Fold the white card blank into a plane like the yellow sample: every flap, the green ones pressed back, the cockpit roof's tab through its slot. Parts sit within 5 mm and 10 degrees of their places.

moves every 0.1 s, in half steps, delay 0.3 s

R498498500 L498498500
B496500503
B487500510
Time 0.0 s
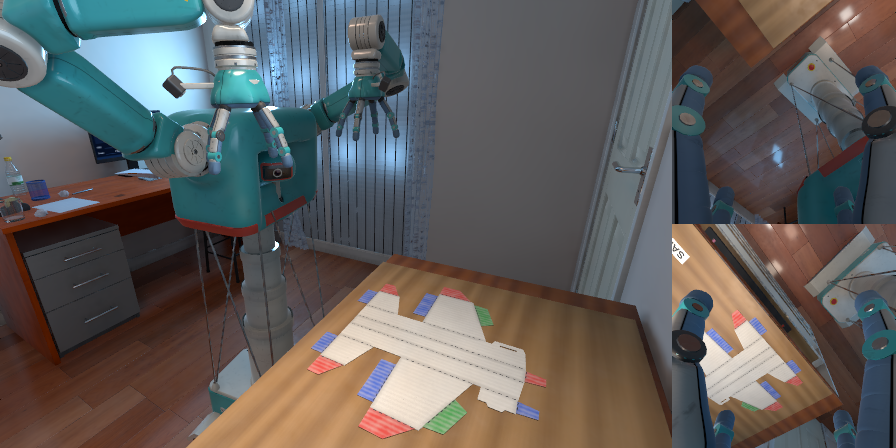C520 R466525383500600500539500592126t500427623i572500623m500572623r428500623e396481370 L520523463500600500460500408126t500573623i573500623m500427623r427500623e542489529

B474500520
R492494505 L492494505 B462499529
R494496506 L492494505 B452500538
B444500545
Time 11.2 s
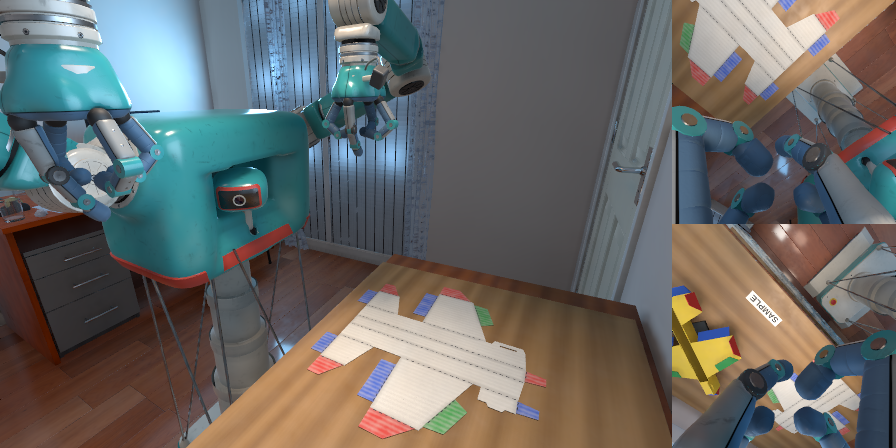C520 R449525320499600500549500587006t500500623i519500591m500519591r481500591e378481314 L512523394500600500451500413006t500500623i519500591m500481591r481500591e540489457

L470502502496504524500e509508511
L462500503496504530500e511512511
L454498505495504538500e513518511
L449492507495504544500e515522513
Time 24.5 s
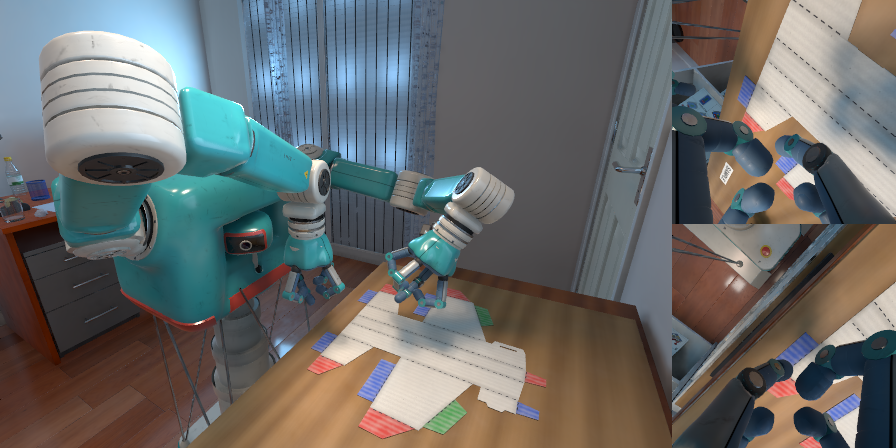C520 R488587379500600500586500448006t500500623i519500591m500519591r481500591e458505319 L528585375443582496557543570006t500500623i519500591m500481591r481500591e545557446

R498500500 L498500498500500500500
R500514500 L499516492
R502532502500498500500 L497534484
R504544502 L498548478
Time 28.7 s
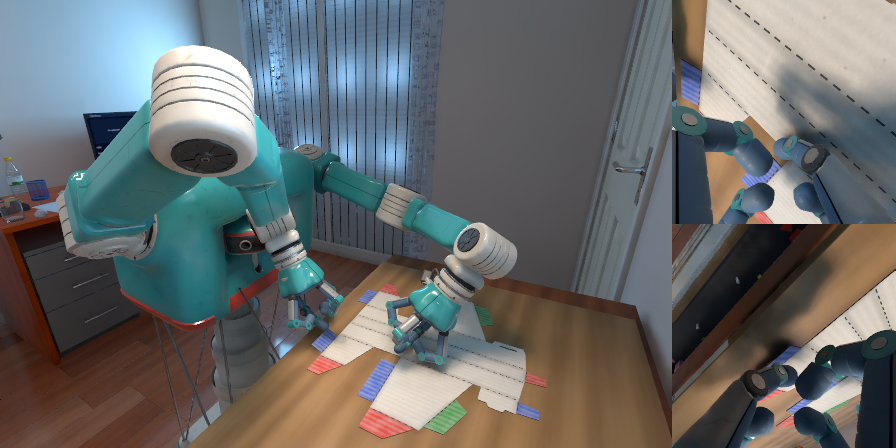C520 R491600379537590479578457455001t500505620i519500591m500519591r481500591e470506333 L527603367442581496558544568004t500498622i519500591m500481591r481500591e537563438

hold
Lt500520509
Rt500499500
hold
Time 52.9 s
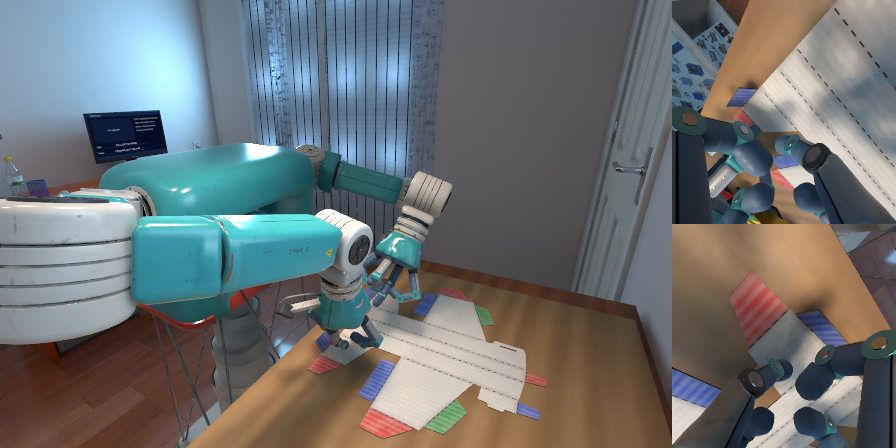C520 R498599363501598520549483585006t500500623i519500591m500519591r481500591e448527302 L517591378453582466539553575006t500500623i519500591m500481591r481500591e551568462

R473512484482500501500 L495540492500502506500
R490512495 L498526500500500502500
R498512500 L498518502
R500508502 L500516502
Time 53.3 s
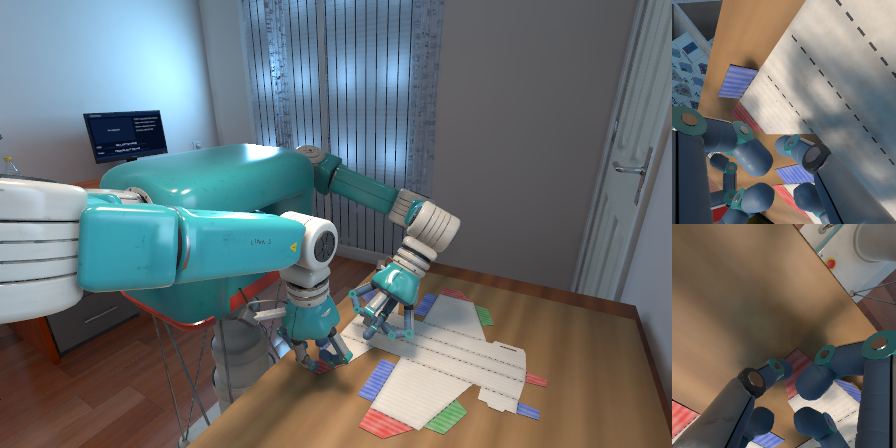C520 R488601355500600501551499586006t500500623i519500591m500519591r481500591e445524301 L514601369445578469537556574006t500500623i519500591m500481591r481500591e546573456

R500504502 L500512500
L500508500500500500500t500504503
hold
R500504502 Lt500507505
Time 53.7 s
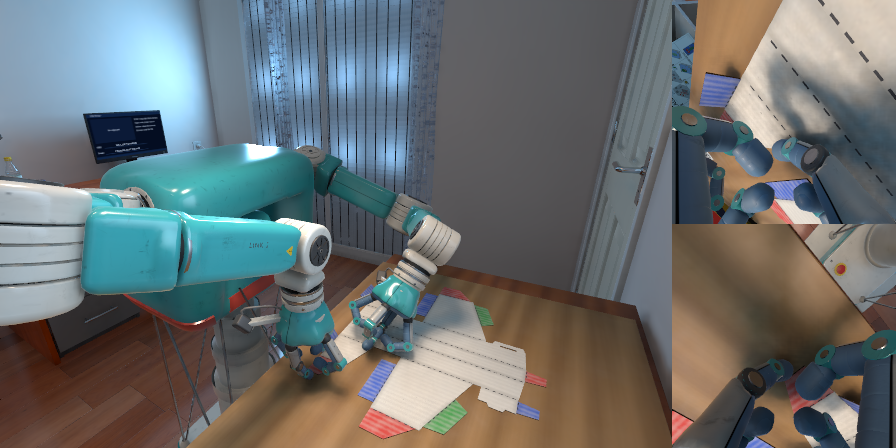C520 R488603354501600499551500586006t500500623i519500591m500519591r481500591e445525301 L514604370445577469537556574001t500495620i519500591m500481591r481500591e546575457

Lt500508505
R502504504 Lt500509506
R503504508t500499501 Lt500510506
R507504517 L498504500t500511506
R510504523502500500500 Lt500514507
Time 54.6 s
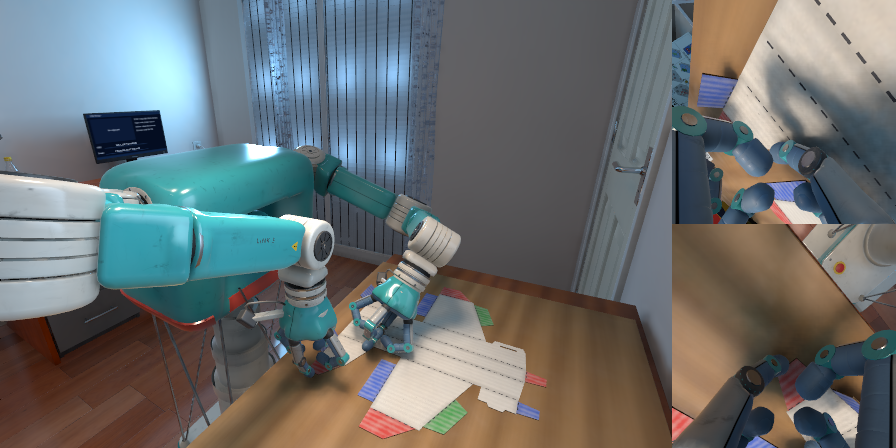C520 R489602357502600502551497586010t500496625i519500591m500519591r481500591e446525301 L514604369444577468537557574001t500495620i519500591m500481591r481500591e546575457

R500502500523500488500 Lt500516508
Lt500517508
R502500504502500498500 Lt500518508
Lt500519509
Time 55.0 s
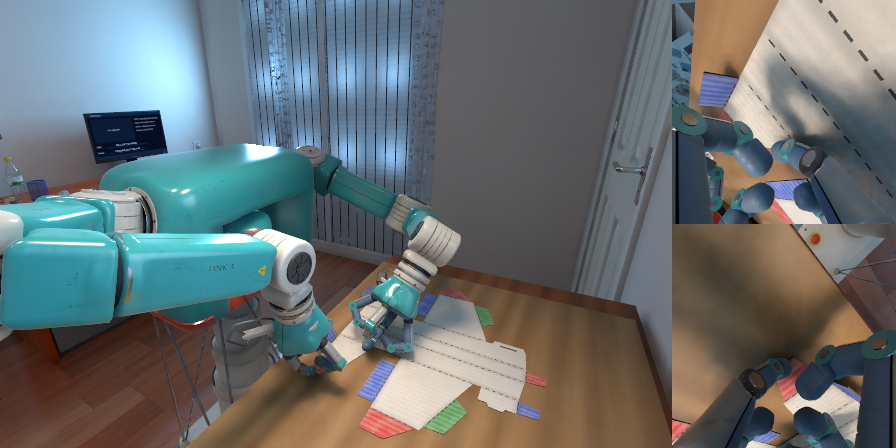C520 R489603356513596523549474583007t500500624i519500591m500519591r481500591e433529295 L514604369445577468537557574002t500496621i519500591m500481591r481500591e546575457

Rt500504498 Lt500520509
R502500504502500498500 Lt500520509
R502498502513500493500
R500496500523498488500t500504497 Lt500521508
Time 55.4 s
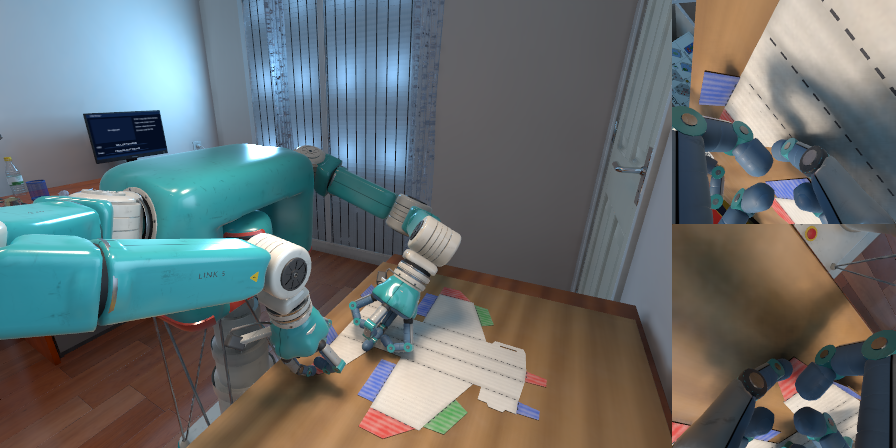C520 R489603356514596523549473583007t500500624i519500591m500519591r481500591e432529295 L514604369445577468537557574003t500497622i519500591m500481591r481500591e546575457

R502486502525498484500t500504497
R504476504521500485500 Lt500522509
R505472508515500491500
R509476513t500505497 Lt500522509
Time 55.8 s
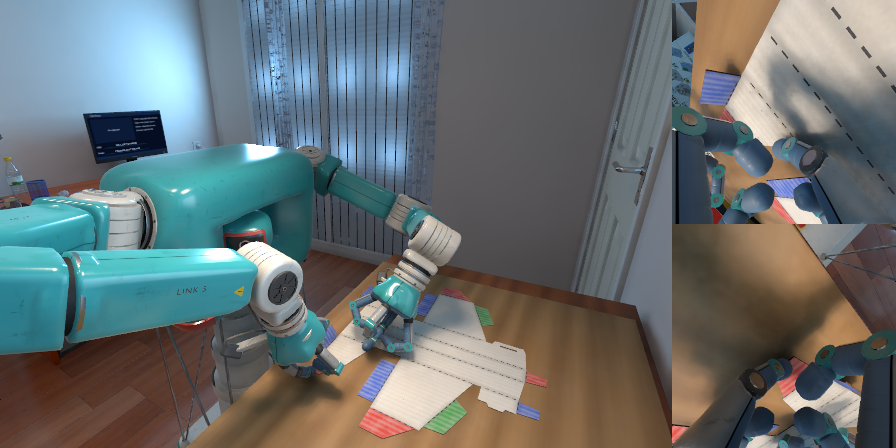C520 R489602356520592535546460579007t500499624i519500591m500519591r481500591e425531293 L514604369445577468537557574004t500498622i519500591m500481591r481500591e546575457

R511482517t500505497 Lt500522509
R509486515 Lt500523509
R498498496494500504500
R486510475485500509500
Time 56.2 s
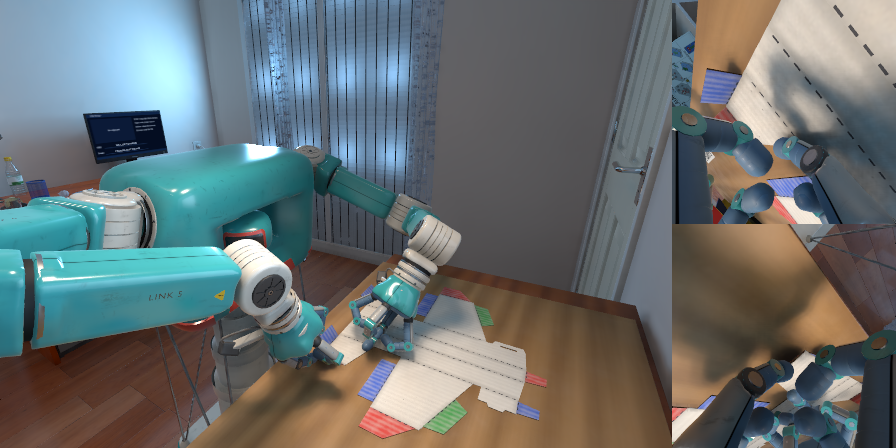C520 R490597358524589540545453576003t500503621i519500591m500519591r481500591e423530293 L514603369445577468537557573004t500498622i519500591m500481591r481500591e546575457

R484524475477500514500t500497502
R491534487471500518500t500496503e551492512 Lt500524508
R502526502471500516500
R509508513475500514500 Lt500525508
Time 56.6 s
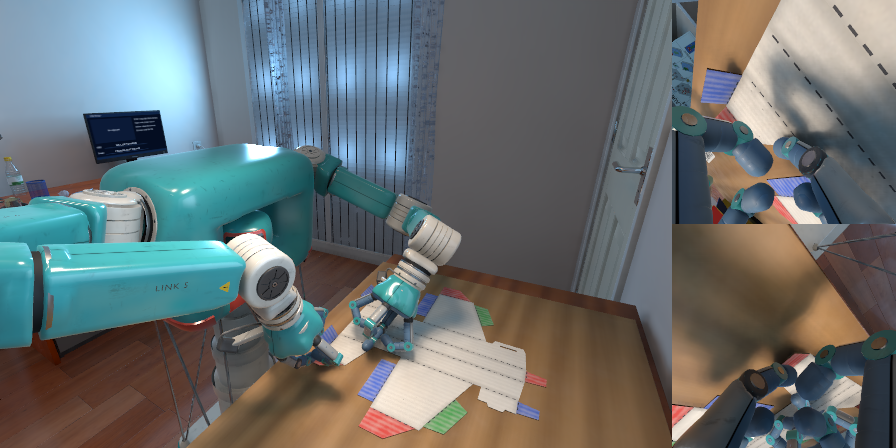C520 R488599355518593531547464580002t500504621i519500591m500519591r481500591e425529293 L514603369445577468537557573004t500498623i519500591m500481591r481500591e546575457

R509492515492500505500
R507484515510500495500
R503480510521500485500t500499500 Lt500524509
R503484510525500484500 Lt500523509
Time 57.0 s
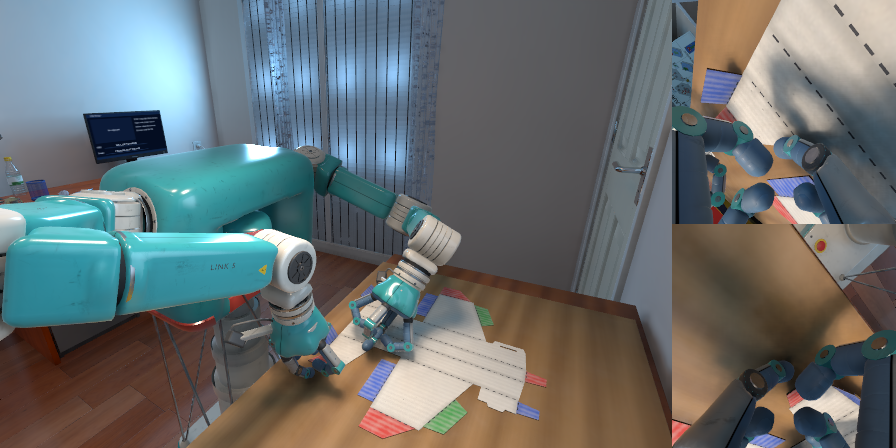C520 R489603356509598516550482585005t500501623i519500591m500519591r481500591e437527297 L514603369444577468537557573005t500499622i519500591m500481591r481500591e546575457

R511482517527500484500
R516478523527500484500
R520482533519500489500
R523494540t500501500
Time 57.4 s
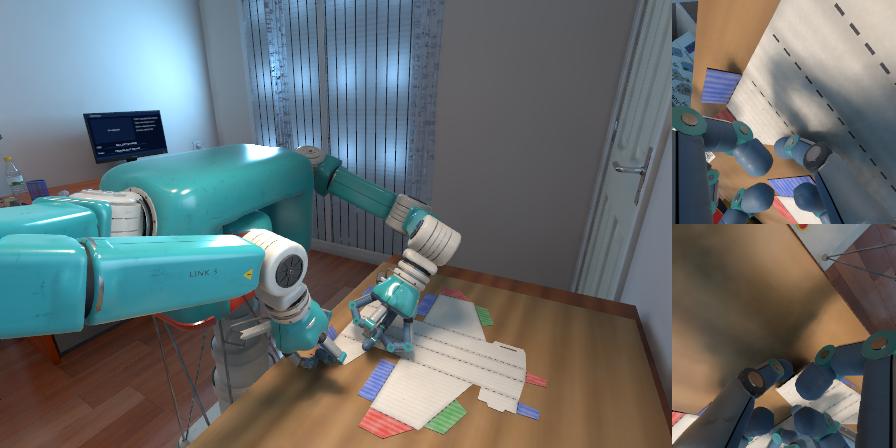C520 R490599359520592533547462580007t500499623i519500591m500519591r481500591e429529294 L514603369444577468537557573005t500499622i519500591m500481591r481500591e546575457

R523506540 Lt500523510
R520514533e541504509
R514520525 Lt500524510e502498502
R511524519
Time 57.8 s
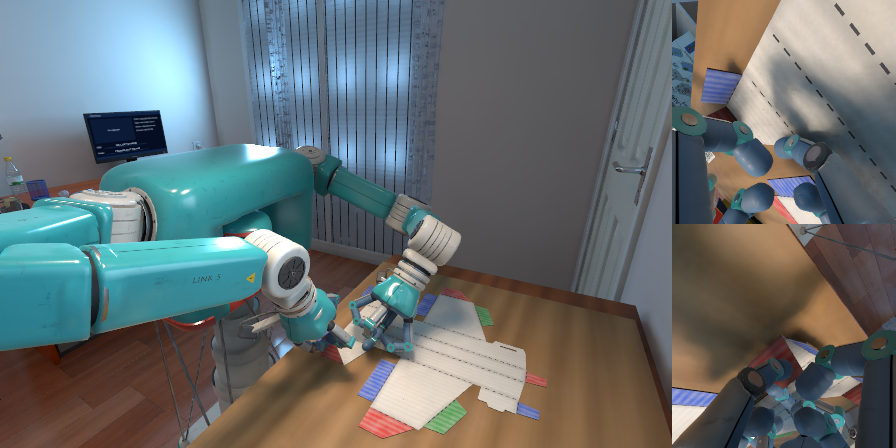C520 R495598367524588540545453576007t500500624i519500591m500519591r481500591e433531295 L514603369444577468537557573005t500499622i519500591m500481591r481500591e546575457

R505518510 Lt500528509
L500512504t500527508
R500502500
Lt500527508
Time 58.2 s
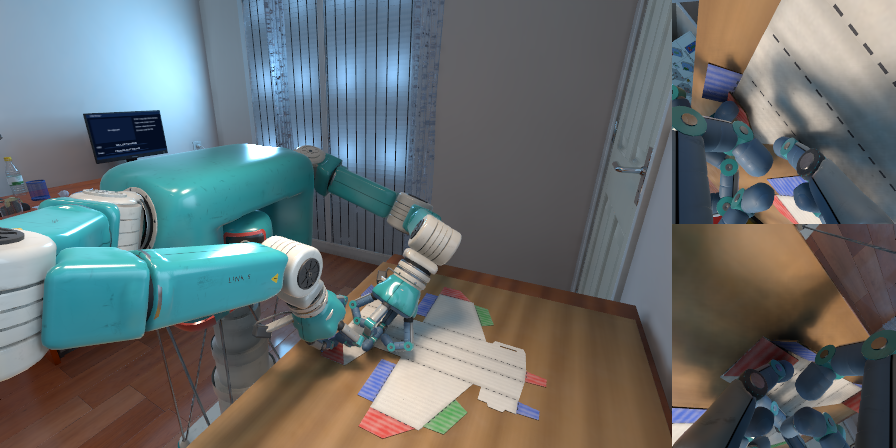C520 R497602371524588540545453576004t500502622i519500591m500519591r481500591e440533296 L514603369444577468537557573004t500498624i519500591m500481591r481500591e546574457

Rt500497502 L500512506
Rt500496502 Lt500524508
Rt500495502 L500510506
hold
Rt500494503 L500510506
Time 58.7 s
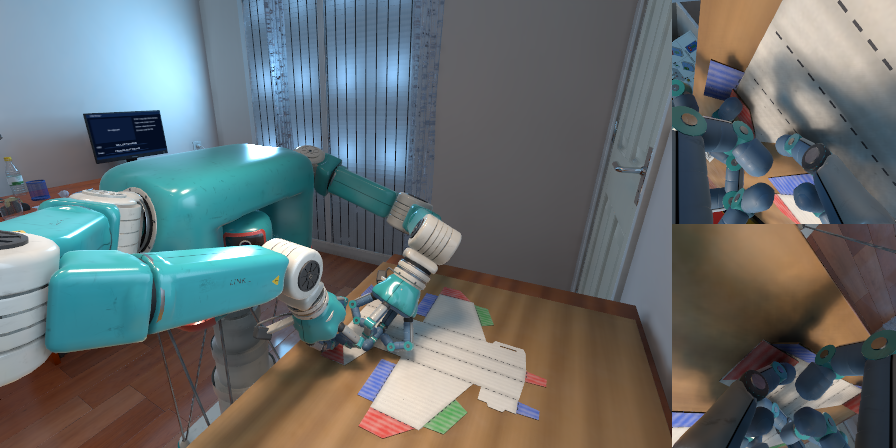C520 R497602371524588540545453576004t500502622i519500591m500519591r481500591e440533296 L514603369444577468537557573007t500501624i519500591m500481591r481500591e546574457

L500508506t500522508
R500500500
L499508508t500521507
Rt500494504 L499508508
L500508506
Rt500493504 L500506506
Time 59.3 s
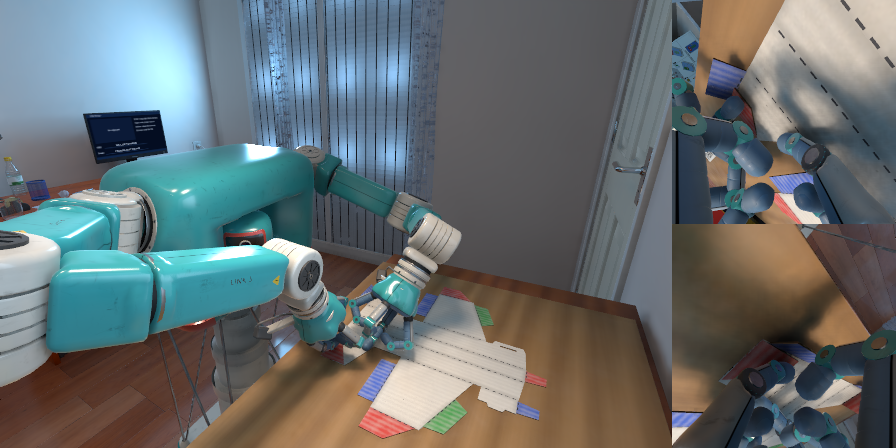C520 R497602371524588541545453576004t500502622i519500591m500519591r481500591e440533296 L514602369445577468537557573008t500502625i519500591m500481591r481500591e546573457

Rt500492504 Lt500518506
L502506506t500517506
L502506504t500515505
Rt500492505 L502504504
Rt500491505 Lt500514505
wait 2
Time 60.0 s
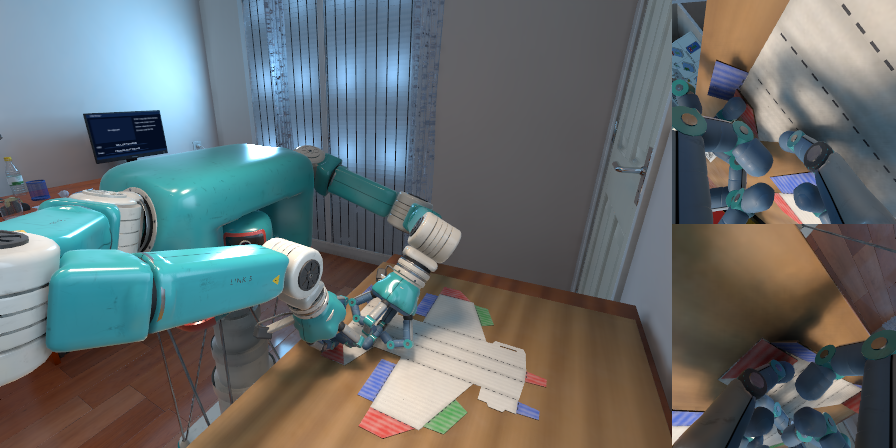C520 R497602371524588541545453576004t500502623i519500591m500519591r481500591e440533296 L514602369444577468537557574011t500505625i519500591m500481591r481500591e547573456

R496488496t500490504 L502500504t500512505
R493476491 L502496504
R487472483t500493503 L500492504t500510504
R484474475t500503499 L500490504
R482482473t500507497 L500490502
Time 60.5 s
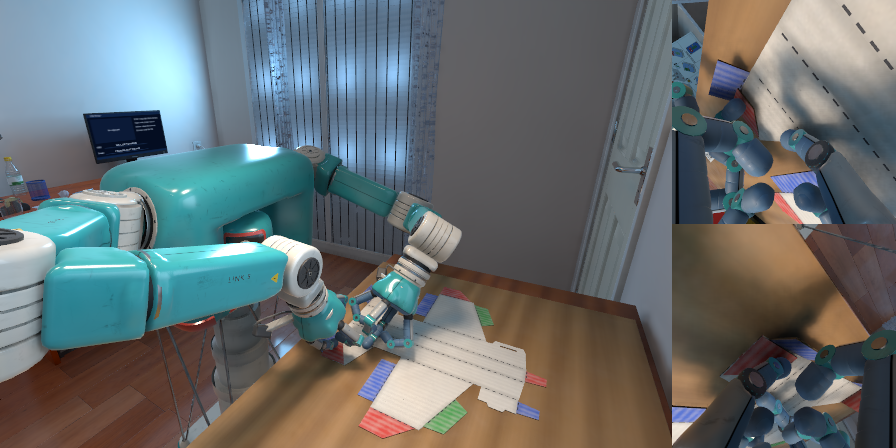C520 R497600370524588540545453576012t500494626i519500591m500519591r481500591e438532296 L514601369444577468537557574013t500507626i519500591m500481591r481500591e547573456

R482490475 L500488502t500505501
R482496473t500504498 L500486502t500501500
R486498471 L502486504500500498500t500492497
R504498466494500502500 L515492521503498486500t500490496
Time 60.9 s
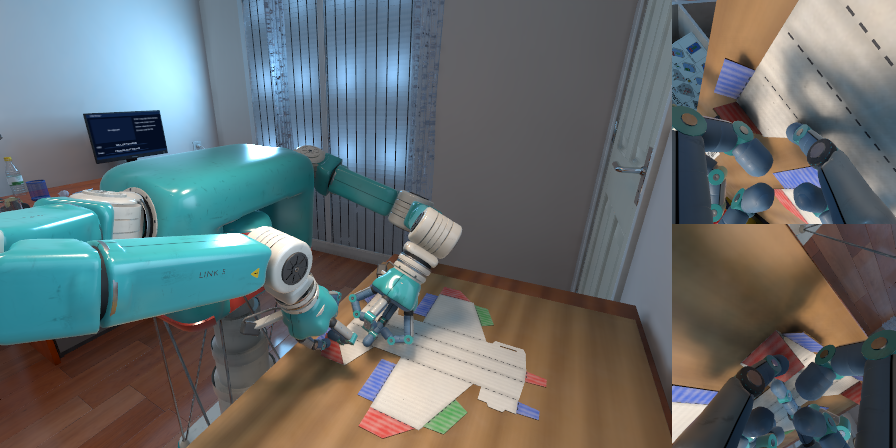C520 R494596365524588540545453576008t500498624i519500591m500519591r481500591e430530294 L514600369445577469537556574020t500514629i519500591m500481591r481500591e547572456

R531498464490500505500 L531496540508496476500t500489496
R557496486487500509500e561492516 L546498555508496470500t500492497
R573498513487500509500e592494528 L554500564508496468500
R578500537485500507500e604494539 L558502568508496470500
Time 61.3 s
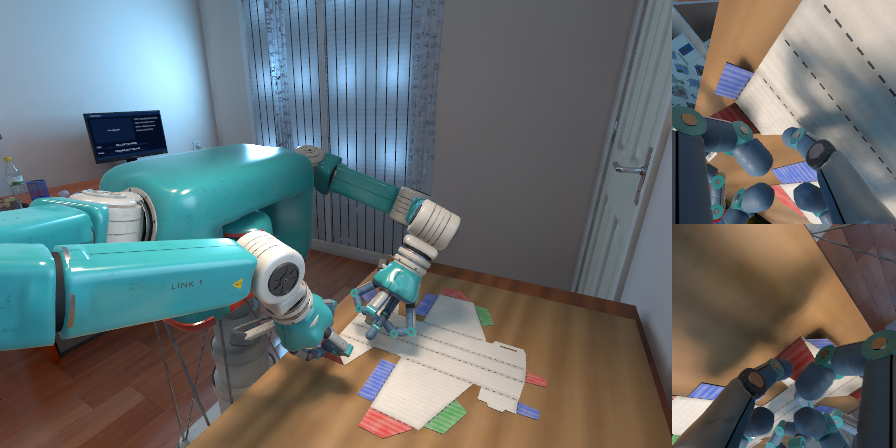C520 R495596357522590537546457578007t500499624i519500591m500519591r481500591e428530294 L518598374452583470541551576011t500505625i519500591m500481591r481500591e550569459

R573504547485500507500e605496549 L556504568510496471500
R555514542487500507500 L548506557510496471500
R536524531488502505500 L537506545508496472500
R519520517492502503500 L520504525505498482500
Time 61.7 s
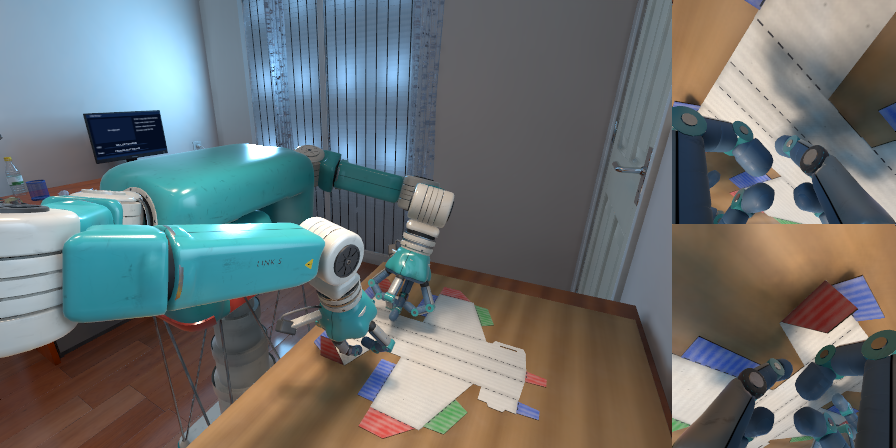C520 R511597363516595528548468582007t500499624i519500591m500519591r481500591e449529302 L530599388473593475548536580006t500500624i519500591m500481591r481500591e555563471

hold
L498498502
hold
hold
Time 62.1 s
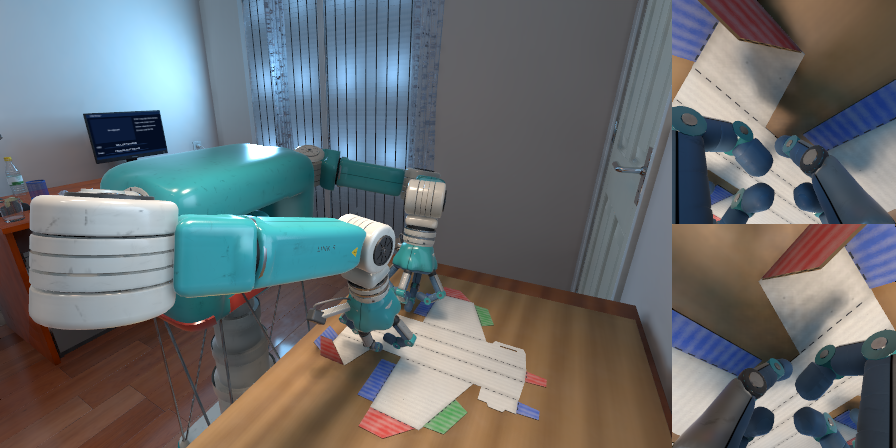C520 R516601367513597522549474583007t500500624i519500591m500519591r481500591e458530307 L536601394486597478550526582006t500500624i519500591m500481591r481500591e556560475

hold
hold
hold
R498496502
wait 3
R496504500 L496502502
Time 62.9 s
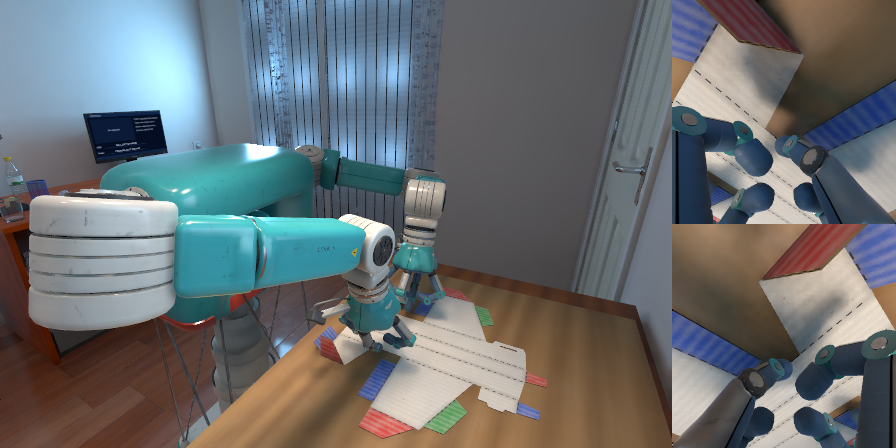C520 R516601367513597522549474583007t500500624i519500591m500519591r481500591e458530307 L536601394486597478550526582006t500500624i519500591m500481591r481500591e556560475

R496510500 L492508503500498498500
R494512502 L490510503
R492506505 L488506503
R491502511 L486502505
R491500515 L486500505
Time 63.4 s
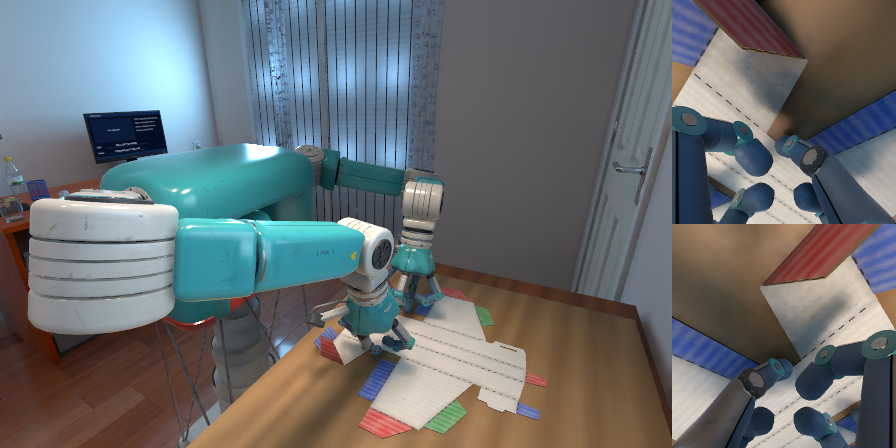C520 R515603367513597522549474583006t500500623i519500591m500519591r481500591e458531307 L535602394487597478550525583006t500500624i519500591m500481591r481500591e556561476

R491500521500498500500 L487498513t500501500
R490500527 L486498525
R488498535t500498501 L488498535500498500500
R485498543 L487498541
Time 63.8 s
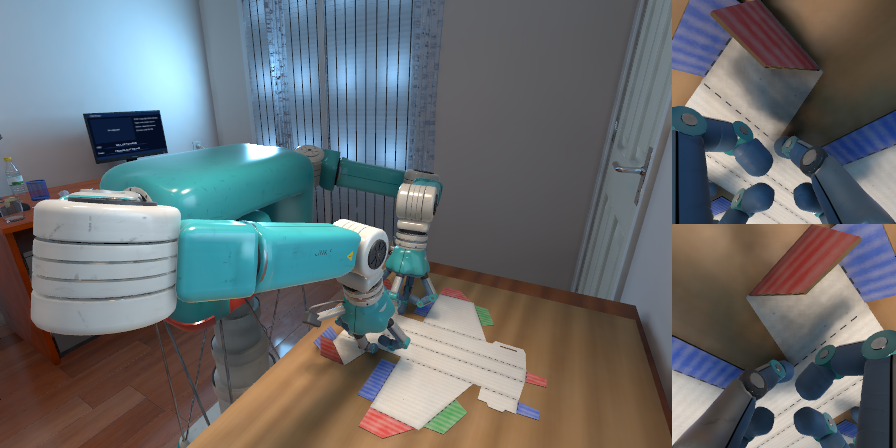C520 R514603370514597522549474583005t500501623i519500591m500519591r481500591e459531307 L532603396487597478550525583005t500499623i519500591m500481591r481500591e556562476

R485500547500498500500 L485498543
R485500545t500497501 L483498545500498500500t500502501
R485498545500498500500e521492519 L483496545
R485498543500498500500t500497502e522492524 L483496543
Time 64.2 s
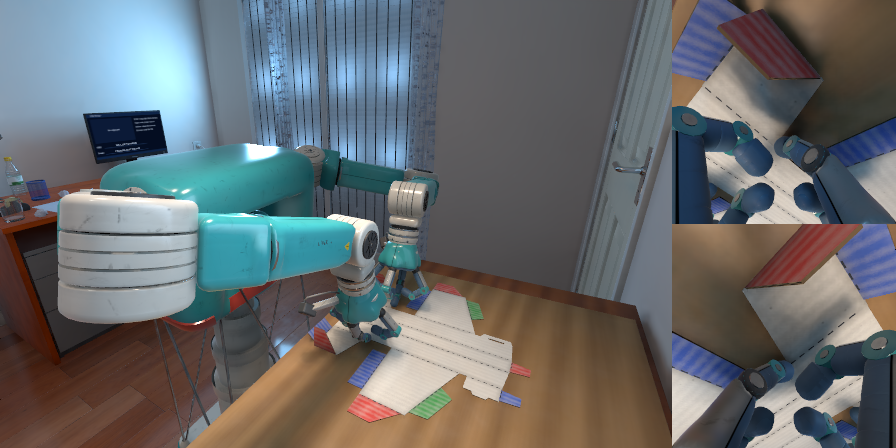C520 R511603378513597522548474584005t500501622i519500591m500519591r481500591e462530310 L529603404487597478549525583005t500499623i519500591m500481591r481500591e557562483

R487500539 L488498535
R490500529 L490498529500498502500
R497496514t500497502 L501496518
R502494498500498500500 L507492509500500500500
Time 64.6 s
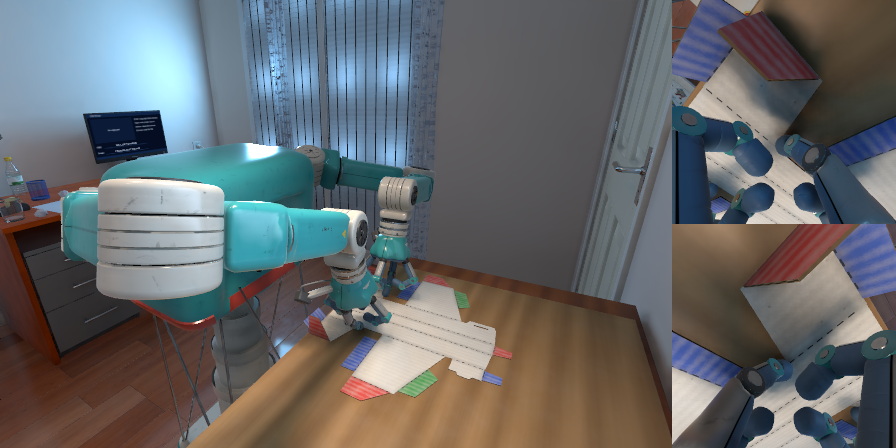C520 R508603386513597522547474584005t500501623i519500591m500519591r481500591e466529315 L526603413487597478549526584006t500500623i519500591m500481591r481500591e557562491

R502486494 L508482501t500500501
R500478496 L502476500t500499500
R498480500t500501499 L498482500
Rt500502499 L498492502
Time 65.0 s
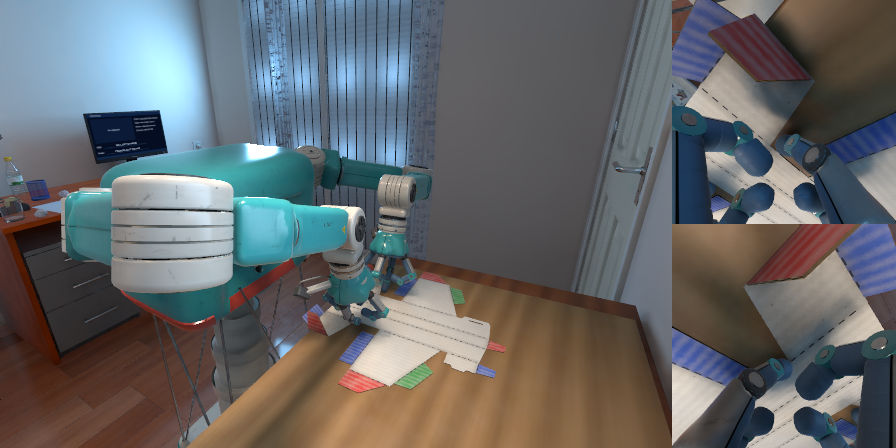C520 R508602387513597522547474585008t500498624i519500591m500519591r481500591e467528315 L527601415487597478548526584007t500501624i519500591m500481591r481500591e557561494

hold
R500498500
hold
hold
R521496511506500496500 L517496513504500496500
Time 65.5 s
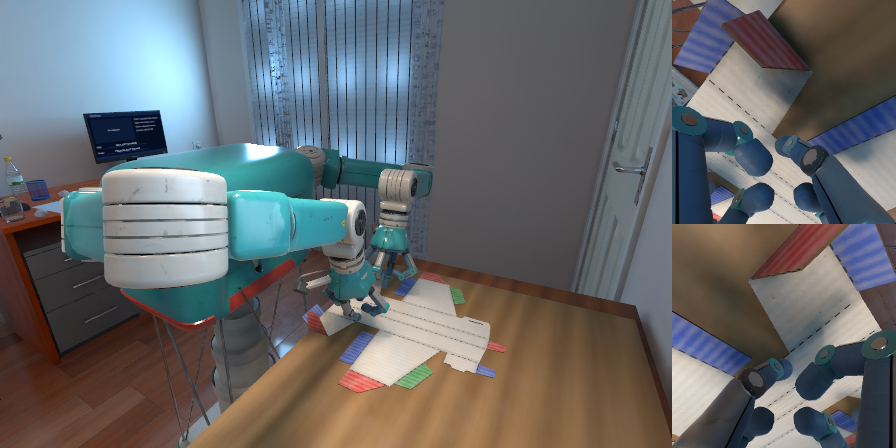C520 R508600387513597522547474585006t500500623i519500591m500519591r481500591e466527315 L527599415487597478548526584006t500500624i519500591m500481591r481500591e557560494

R547496523510502495500 L536494527510502495500
R564496534513502493500 L554494538513502493500
R574496539513500493500 L561496544513500493500
R579496543513500493500e539520541 L567496549513500493500
R583498546513502493500 L571498551513502493500
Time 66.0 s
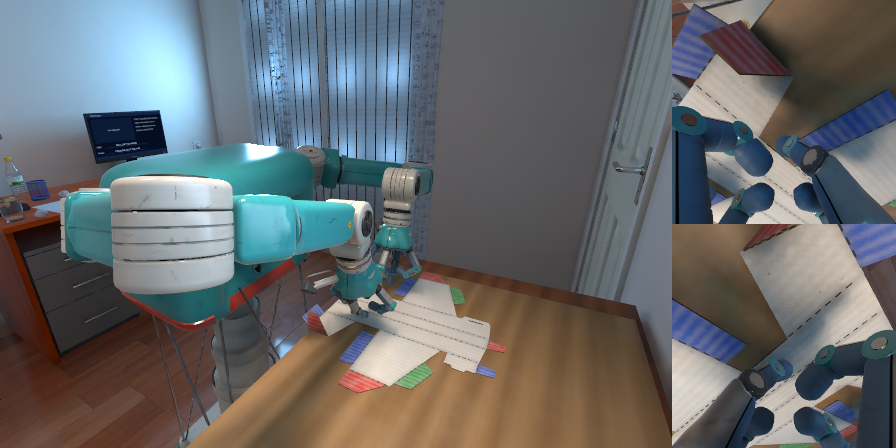C520 R515600390515595527547469583006t500500623i519500591m500519591r481500591e470530318 L532599419489598482549521585006t500500624i519500591m500481591r481500591e558557497

R583498544511502491500 L569500549511502493500
R578500539511502491500 L565500547511502493500
R566502533513502493500 L553504540513502493500
R552508528513502493500 L540508531513500493500
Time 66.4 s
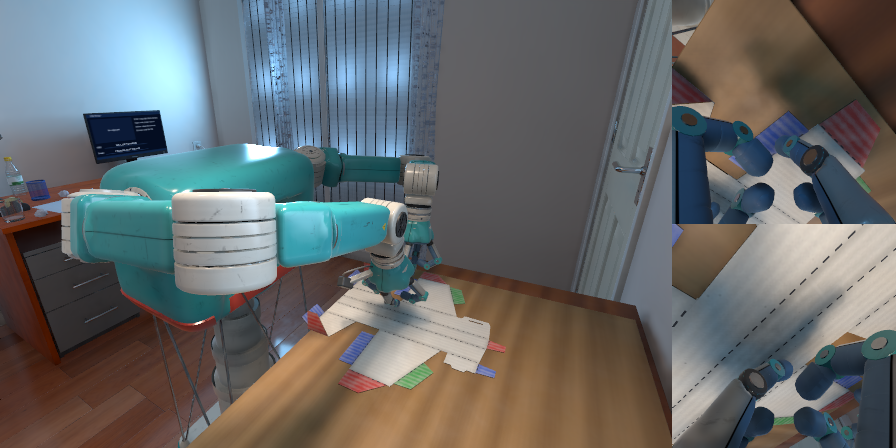C520 R533600400520591536545459579006t500500623i519500591m500519591r481500591e478536327 L547599430494599492550510586006t500500624i519500591m500481591r481500591e557554506

R529512516 L523510516506500494500
R508516505 L508512505
R498516500500500498500 L498510502
R498516500 L496508500
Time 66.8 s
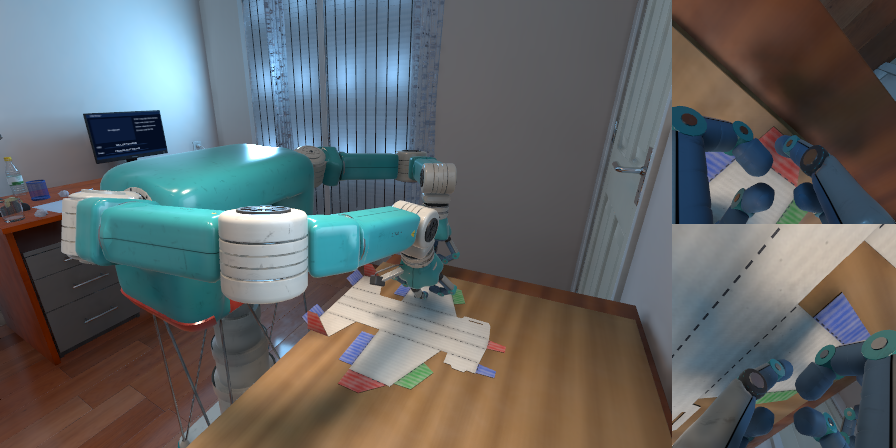C520 R546601407525587543544450575006t500500623i519500591m500519591r481500591e482543334 L558601437499600500551501586006t500500624i519500591m500481591r481500591e556553509

hold
Rt500496502
L500498500
R498504502t500494504
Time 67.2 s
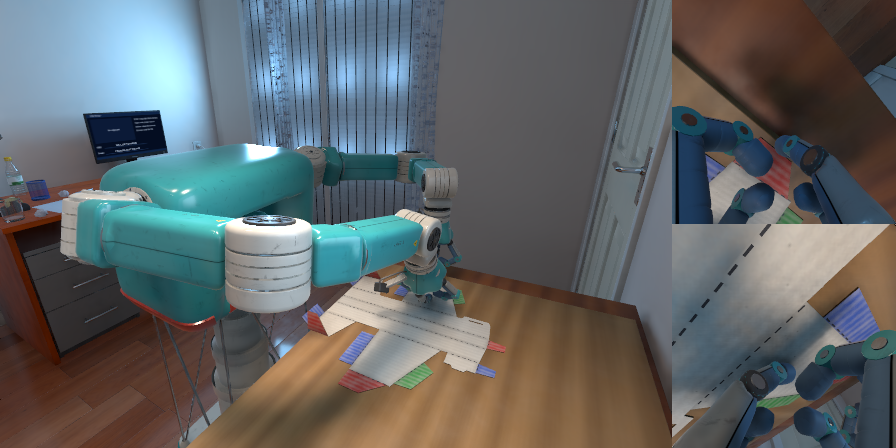C520 R547604407526586543544450575001t500505621i519500591m500519591r481500591e482545333 L558603438500600500551500586006t500500624i519500591m500481591r481500591e556554509

Rt500492504
Rt500491505 L496500496t500500499
L495502490500502500500
Rt500490506 L491504481t500500499e505496480
Rt500489506 L488504477498502502500e503502480
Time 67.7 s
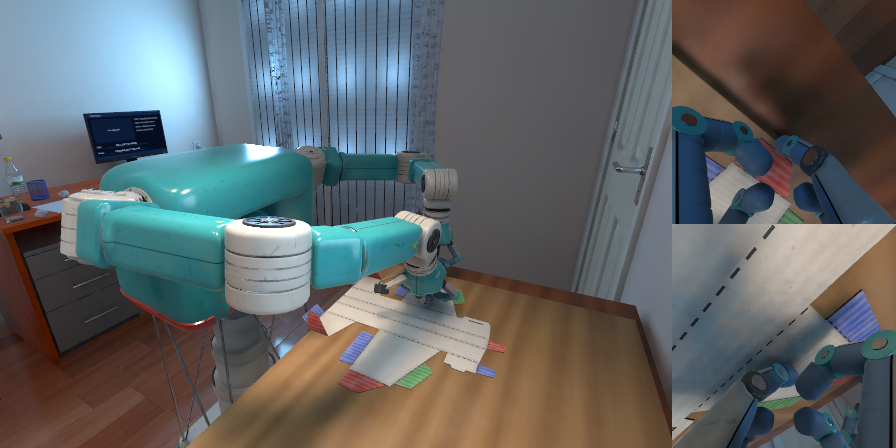C520 R547604407526586543544449574002t500505620i519500591m500519591r481500591e482545333 L558603437500600500551500586006t500500624i519500591m500481591r481500591e556554509

Rt500488506 L489506483487502509500t500498499e497510508
Rt500488506 L495508492473500516500t500494498
Rt500488506 L498508498466500522500t500491496
Rt500487507 L498508498468502522500t500489495
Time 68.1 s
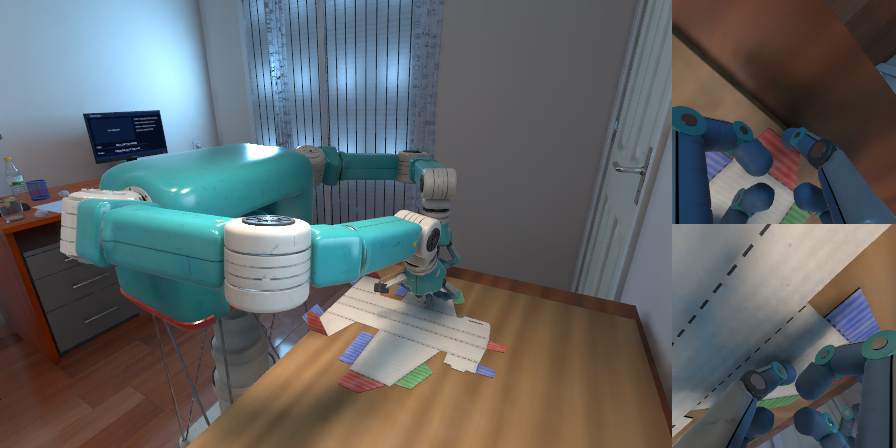C520 R547604407526586543543449574003t500503621i519500591m500519591r481500591e482545333 L557602435498600497552503585015t500510627i519500591m500481591r481500591e556553508

Rt500486507 L498510496479502515500t500488495
Rt500486507 Lt500487494
Rt500486507 Lt500487494
Rt500485507 L493508487496500502500t500487493
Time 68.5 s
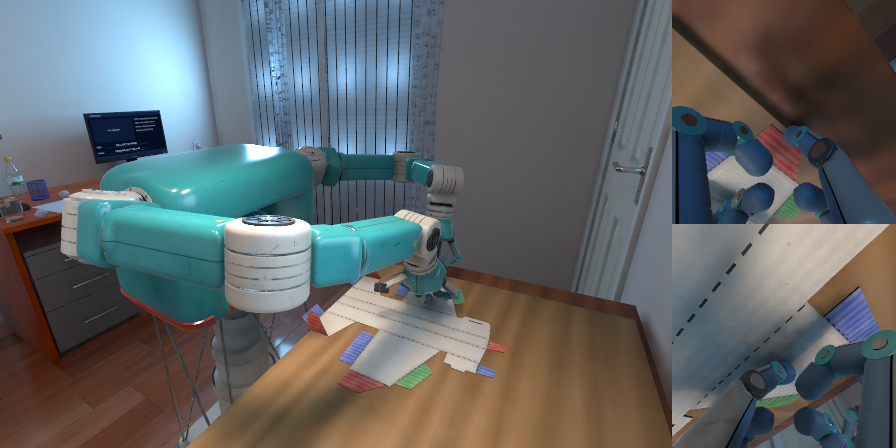C520 R547604407526586543543449574004t500503622i519500591m500519591r481500591e482545333 L558602436487597479551525583014t500508627i519500591m500481591r481500591e553555518

Lt500486493
Rt500484507 Lt500485492
L493508489494502504500t500484491
Rt500483507 L496506494485502511500t500483491
